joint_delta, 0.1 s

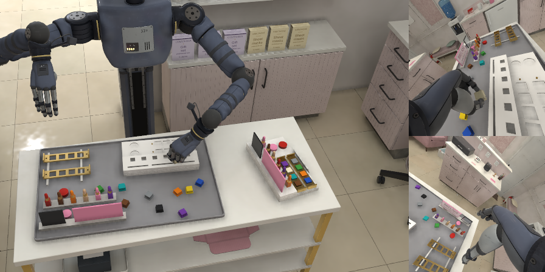R joints 91 66 -53 110 -102 98 -141, 502 -325 409, 0 0 -100, 100 0 0, 96, tips 15 -12 123, 21 106 124, 4 106 125, -13 107 122, -28 104 102. L joints 55 35 -58 86 88 -64 -27, 548 79 103, -14 -14 -98, -39 92 -7, 8, tips 15 -31 124, 16 -65 125, 6 -44 68, -10 -40 60, -21 -40 55. Torso joints 757. Base. Camera 1764 -155 1468, -68 19 -71, 22 97 5

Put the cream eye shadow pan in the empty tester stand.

R499501500501499499500500 L480525505562529491441492t501488496i502512497m500500497r500499497l500500499 B500500500
